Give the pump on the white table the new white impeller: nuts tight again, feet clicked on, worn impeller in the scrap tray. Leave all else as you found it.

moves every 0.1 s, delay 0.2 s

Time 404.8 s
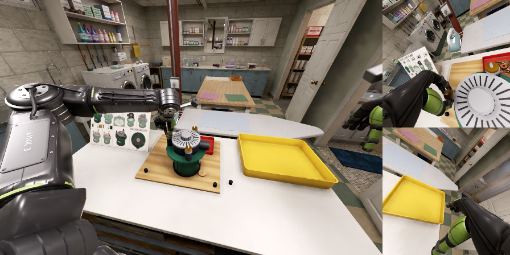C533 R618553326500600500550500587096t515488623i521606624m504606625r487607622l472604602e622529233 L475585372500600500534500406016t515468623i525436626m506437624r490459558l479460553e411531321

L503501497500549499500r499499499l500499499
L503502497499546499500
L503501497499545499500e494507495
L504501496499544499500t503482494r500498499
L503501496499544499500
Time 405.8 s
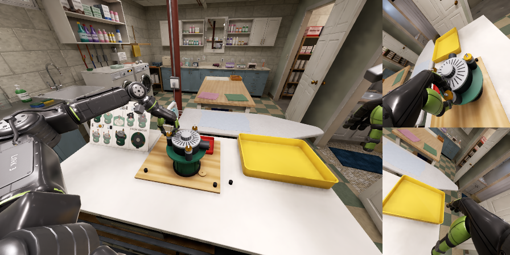C533 R619552325500600500550500587096t515488623i521606624m504606625r487607622l472604602e622529233 L475584373500600502402500480016t513470624i524438625m506439624r490457556l478458551e401546317

L502500496499520500500t499501500i500498500m500498500
L501500496499509500500t499503500i500496500m500495500
Lt500505499i500491500m500492500r500501501l500501501
Lt501505499i500490500m500493501r500501502
Lt502504500i500491500m500495501r500502506l501502505
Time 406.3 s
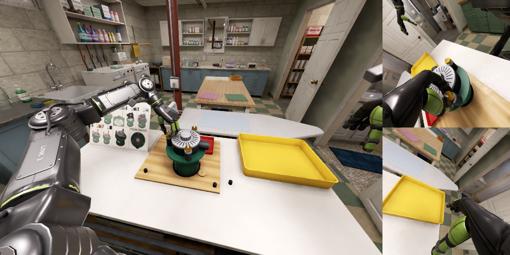C533 R618553325500600500550500587096t515488623i521606624m504606625r487607622l472604602e621528233 L475585372501600501409500542020t513474625i524438625m506439624r490457556l478458551e411546325

L500499499499497501500t501500500i500494500r500501504l501501504
L500499499500491501500r500501507l501502504
L500500498500479500500m500499500r500501505l500501504
L500500498500462500500i500500501r500501503l500500504
L500500499501452500500m500499501r500500502
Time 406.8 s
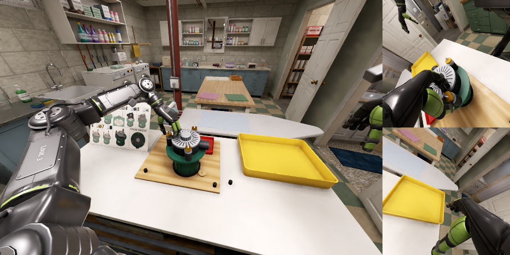C533 R618553326500600500550500587096t515488623i521606624m504606625r487607622l472604602e621528233 L475585372500600500408500540034t514478624i524427625m506430625r490459561l479460555e410546325

L500501499501452500500i500501501e475502478
L500501499500454500500
L500501499500455500500i500501500
L500501499500456500500
L500501499500456501500
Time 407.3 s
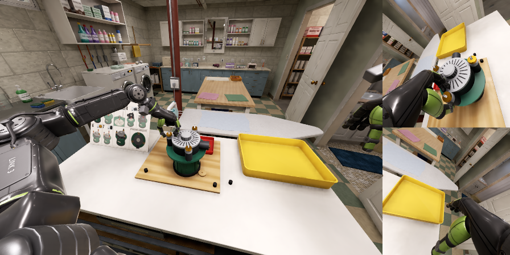C533 R618553326500600500550500587096t515488623i521606624m504606625r487607622l472604602e621529234 L476585372500600500409500458033t515477624i524428626m506429626r490460566l478461560e397548315

L500501499500454501500i499499500
L499501500500452501500i499499500e516485513
L499501500500449502500
L499500500500446502500
L499499500501445502500e542478526
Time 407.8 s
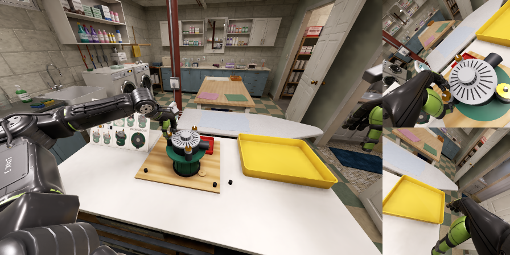C533 R618553326500600500550500587096t515488623i521606624m504606625r487607622l472604602e621529233 L476585372501600500472500404033t515477624i523430625m506429626r490459566l478461560e398545316

L499497499501445502500i501501500
L499497499500445501500e547481521
L501497499500445501500t504500501e549474515
L502497500501445501500t509501501e550471510
L502497500501445502500e546481508
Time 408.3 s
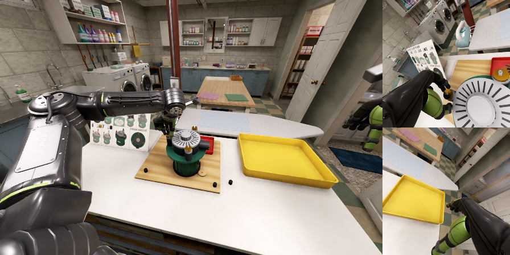C533 R618553326500600500550500587096t515488623i521606624m504606625r487607622l472604602e621528233 L475585372501600500559499420033t509477623i524429625m506429626r490459566l478461560e419535327

L500498499500445501500t504502501e541489507
L499498499500449500500t500494500i500507500m500508499e534494505
L498498499500463500500t499489500i500512500m500513499
L498499498500480500500t498493500i500506500m500506500e513498501
L499499498500499500500t499496499i499501499m500499499r500500499l500500499
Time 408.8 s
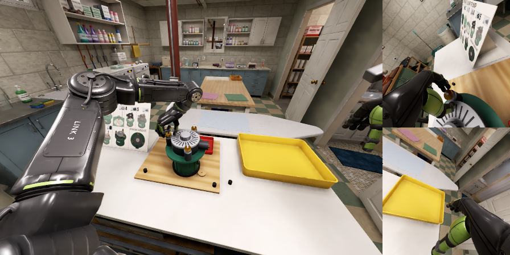C533 R618553325500600500550500587096t515488623i521606624m504606625r487607622l472604602e620528233 L475585372501600500598499519030t517476625i524431625m506431626r490459566l478461560e440525331

L500499499500516500500t501488496i498502498m500501498r500500497l501500497
L499499499500534500500t502481493i498507497m500506496
L499499498500547500500i499508497r500500497l501499497
L499499498500553500500t501482494i499512497m500508497r500500497l501500498e471493489
L499499499500554500500r500500497l500500498
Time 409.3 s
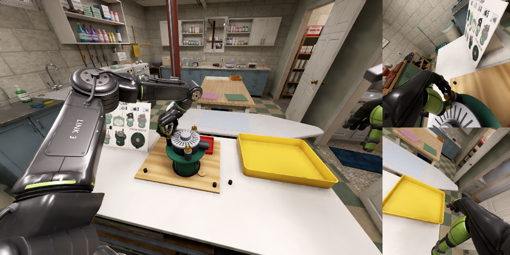C533 R618553325500600500550500587096t515488623i521606624m504606625r487607622l472604602e621528233 L475585372500600500598500518018t516469624i523435625m506437624r490460564l479461558e440523330

L499500499499554500500r500500497l500500498
L501500499499554499500r500500497l500500498e454522490
L501500498499554499500e450533488
L501501498500554499500m499508497r500499498l500499498
L502501498500554499500
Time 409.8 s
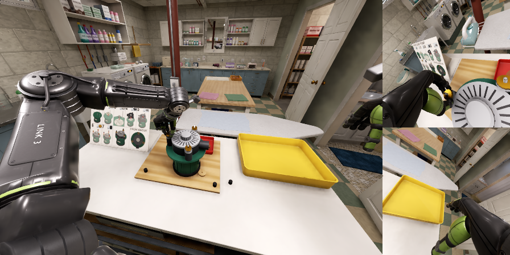C533 R618552325500600500550500587096t515488623i521606624m504606625r487607622l472604602e621528233 L475585372500600500568500427017t516468624i524435625m507437624r490460560l479460554e419526324

L503501497499554499500
L503501497499551499500t503483494r499499499l500499499
L502501498500547499500e483515487
L503501497500544499500
L504501496499544499500t500482494i499509497r500499499
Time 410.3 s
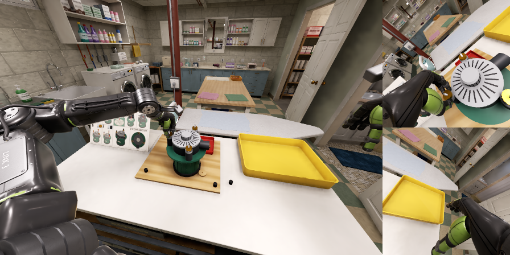C533 R618552326500600500550500587096t515488623i521606624m504606625r487607622l472604602e622528233 L475585372500600500465500406016t515468623i524437625m505437624r490459557l478459552e398542314

L504501495498544500500t496482494m501504499
L504501494498545500500e511506513
L503501496498546500500e517509519
L502501497498549500500m500507497
L502500497498552500500t501483495i499507498m500506498
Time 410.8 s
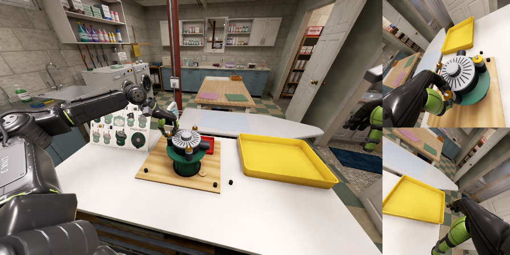C533 R619553325500600500550500587096t515488623i521606624m504606625r487607622l472604602e622529233 L475585372499600501407500463016t516469624i524437625m506439624r490458556l478458551e398546314

L503500497498542499500t500493498i500503499m500502499
L503500497498526499500t500501500i500499500m500499500
L502500496499508500500t499502500i500497500m500496500
L501500496499492501500t499504499i500495500m500494500
L501500497499472501500t500504500i500491501m500492501r500500503l500501501
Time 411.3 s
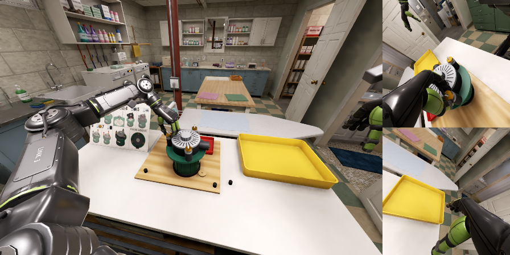C533 R618553325500600500550500587096t515488623i521606624m504606625r487607622l472604602e621529233 L475585372501600501408501538018t516471624i524437625m506439624r490457556l478458551e410547325

L501500498499455500500t500504500i500491501r500501504l501502505e472501478
L500500498500450500500t500503500i500491501r500503504l500501504
L501501498500452500500t500501500i500492501m501498501r500502505l500501503
L501501499500455500500r500501505l500500502
L501501499500456500500
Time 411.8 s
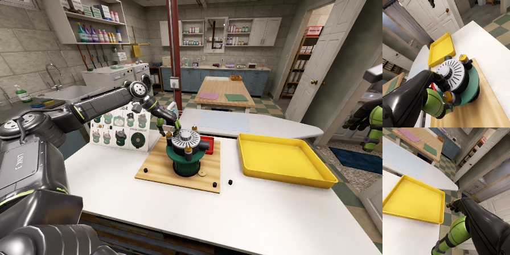C533 R618553326500600500550500587096t515488623i521606624m504606625r487607622l472604602e621529233 L475585372500600500402500483033t515477624i524429625m506430625r490459560l478460555e400547317

L501502499500456500500l501500502
L500501499499455501500i500499501r500500502
L499501500499453501500r500500501l500500502e512487510
L499501500500450501500i500500501
L498501500500447502500i500501500
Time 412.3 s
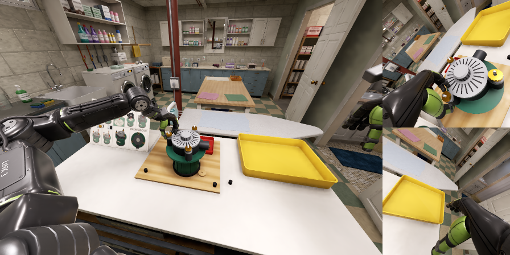C533 R618553326500600500550500587096t515488623i521606624m504606625r487607622l472604602e621529234 L476584372501600500447500415036t515478624i524425625m507429626r490460565l479460558e396548314

L499501500499445502500i500503500l501501501e540478527
L499499499500444501500i500504499
L499498499500445502500e547482524
L500498499500445502500e549477519
L501497499500445501500t507499501e550470512
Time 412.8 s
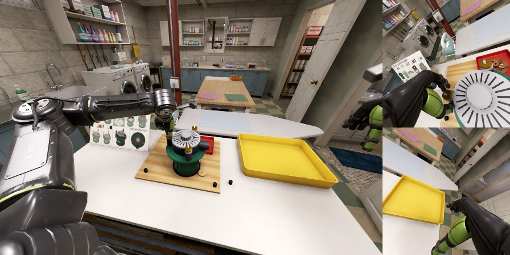C533 R618553326500600500550500587096t515488623i521606624m504606625r487607622l472604602e621528233 L475585372501600500542499409035t513478624i524428626m507429626r490460566l479461560e412538324

L502496501501445501500t512500502e549475509
L503498500500444501500e545485508
L501498499500445501500t504499500i500501500m500502500e539492506
L499498499500455501500t500488500i500512500m500513500e529496504
L498499498500471500500t498488500e518498502
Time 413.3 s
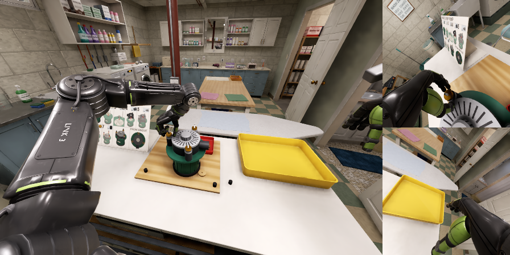C533 R618553326500600500550500587096t515488623i521606624m504606625r487607622l472604602e621528233 L475585372501600500598499479032t516476625i524429625m507429626r490460566l479461560e436526331

L498499498500485500500t498497499i500501500m499501499
L499499499500495500500t500493497i499500498m499501497r500500498l500499498
L500500499500499500500t501484493i498504497m499504496r500500497l500500497
Lt502480493i498507498m500507497r500500497
Lt502482494i499508498r500500497l501500497
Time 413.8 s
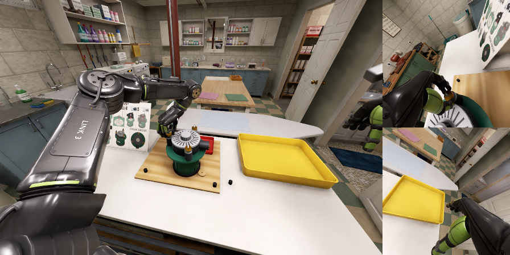C533 R618553325500600500550500587096t515488623i521606624m504606625r487607622l472604602e621528233 L475585372500600500593500538020t516471625i524435625m506436625r490460566l479461559e444525331

L498498498500505500500t502482494i499510497m500508497r500500497
L498498498500512500500r500500497l501499498
L498499498500525500500r500500497l500500498
L498499498500542500500i498509498l500500498e483491493
L499499499499552500500r500499497l500500498
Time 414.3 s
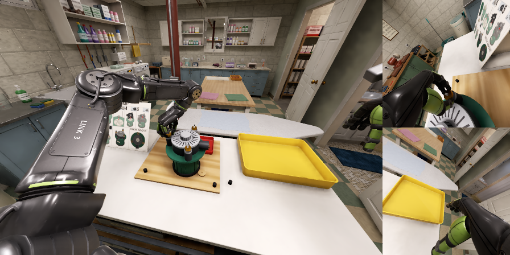C533 R618553325500600500550500587096t515488623i521606624m504606625r487607622l472604602e621528233 L475585372500600500595500530017t517469624i524436625m506438624r490460561l479461555e442525331

L499499499499554500500
L499500499500554499500e462500487
L500501499500554499500r499499499l500499499e456512488
L501501498499554500500e451530490
L501501499499554500500
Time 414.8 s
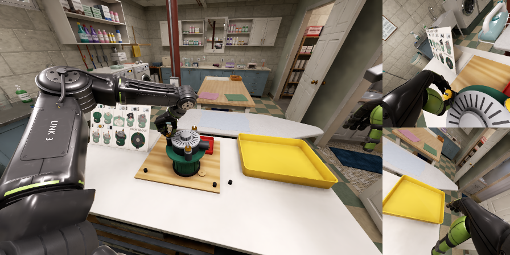C533 R618553325500600500550500587096t515488623i521606624m504606625r487607622l472604602e621528233 L475585372500600500587500451016t518468624i524435625m506438624r490459557l479460552e427522326

L502501499499554499500t499483494m500508497r500498499l500499499
L502501498499554499500
L502501498500552499500
L503501497500549499500
L503501497499546499500
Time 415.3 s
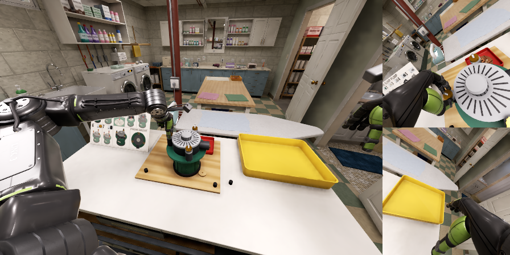C533 R618553326500600500550500587096t515488623i521606624m504606625r487607622l472604602e622529233 L475585372499600500493500400016t516468623i524435625m505437624r490457556l478459551e403538317

L503501498499544499500e494507495
L504501497498544499500
L504501495498545499500
L504501495499545499500m500504498e513506515
L502501496499547500500e520508521
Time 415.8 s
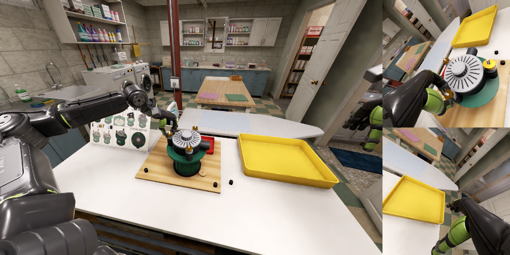C533 R619552326500600500550500587096t515488623i521606624m504606625r487607622l472604602e622528233 L475584373499600501419500441016t520469624i522436625m505440623r490457556l478459551e397544312

L502501497498551500500e530502527
L502501497498548500500t501488497i500504499m500504499
L503500497499535500500t500498500i500501500m500501500
L502500496499518500500t500502500i500498500m500498500
L502500496499500501500t499503500i500496500m500495500
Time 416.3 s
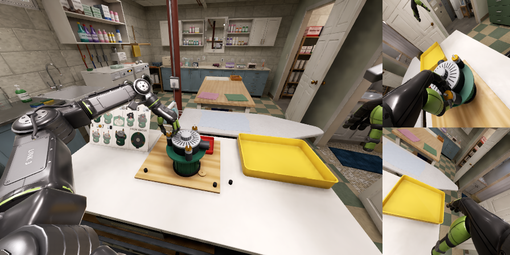C533 R618552326500600500550500587096t515488623i521606624m504606625r487607622l472604602e621528233 L475585372500600501403500525017t516470624i523437625m505439624r490457556l478459551e407546322

L501501497499482501500t499505499i500493500m500493500r500501501l500501501
L500501498499462500500i500491501m501493501r500501502
L500501498499451500500t500503500i500490501r500502506l500501504
L501501498499451500500i501491502r500501504
L502501499500453500500t500500501i501492502l501501506e482502483
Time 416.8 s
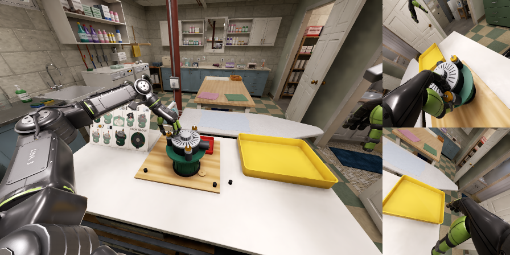C533 R618552325500600500550500587096t515488623i521606624m504606625r487607622l472604602e621528233 L475585372500600501401500511028t515476624i523434624m505432624r490458557l478459551e404547321

L502502499500455500500r500502503
L501502499499456500500i500495501m500499501r500502503l501501504
L500502499499455500500r500501503
L499502499500453501500e507491506
L499502500500451501500i500498500r500499501
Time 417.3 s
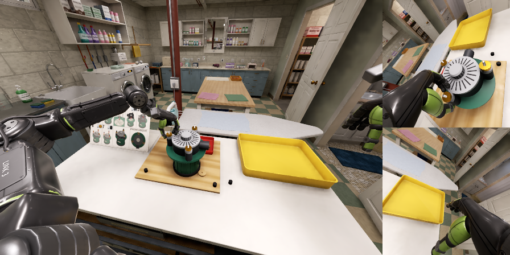C533 R618553326500600500550500587096t515488623i521606624m504606625r487607622l472604602e621529234 L476584372500600501422500437034t515477625i524427626m506430625r490460563l479461558e396548313

L499502500499448501500i500499500r500499501
L499502500499446501500i499500500r500499501e534478524
L499499500500445501500i500504500
L499497499501444501500i500505500r500500501
L500497498500444501500e550481523
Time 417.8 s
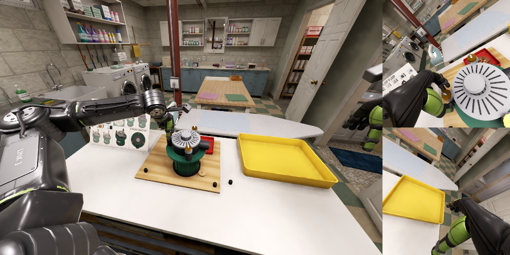C533 R618553326500600500550500587096t515488623i521606624m504606625r487607622l472604602e621528233 L476585372501600499511499401035t515477625i524424626m506429626r490460565l479461560e405541320

L501498499500444501500e551472516
L502497501501444501500t508501500e551470510
L503497501501444501500t511504501e547481509
L503498500500444501500t510508501e542489507
L500499499500448501500t503495501i500509500m500508500e535494505
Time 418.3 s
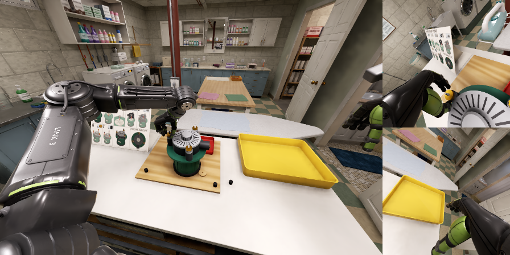C533 R618552326500600500550500587096t515488623i521606624m504606625r487607622l472604602e622528234 L475585372501600500591499459027t509471623i524429626m506429626r490460566l479461560e429529330

L499499498501463501500t499489500i500512499m500513499e523498503
L498499498500480500500t498489500i500507499m500508499
L498500498500498500500t498495499i499501499m500500499e505498500
L499500498500514500500t500495498i499504499m500503498e499494497
L500500498499533500500t501487496i499508498m500507497r500500498l500499498
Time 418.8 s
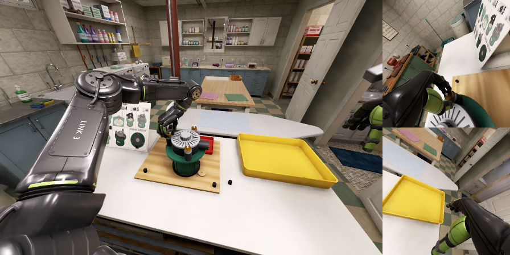C533 R618553325500600500550500587096t515488623i521606624m504606625r487607622l472604602e621528233 L475585372500600501595500533019t516471625i525436626m506436626r490460566l479461560e442525331

L499500498499548500500t500480493i498513496m500511496r500500497l501500497
L499500498499554500500t499479493r500500497l501500497e470494490
L500500498499556500500r500500497l501500497
L500501498499556500500m499510496r500500497
L501502498499555500500r500500497l500500498e453522489
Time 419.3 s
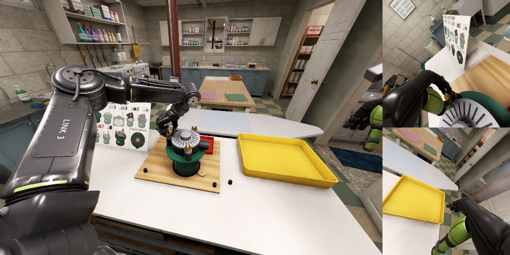C533 R618553325500600500550500587096t515488623i521606624m504606625r487607622l472604602e621528233 L475585372501600500596499471017t518469624i524438625m506438625r490460563l479461557e433522328

L501502497500555500500r500500497l500500498e450533488
L501502497500555499500
L502502497500556499500t499481493m500511496r500499497l500499498
L502502497500555500500
L502502497500551500500
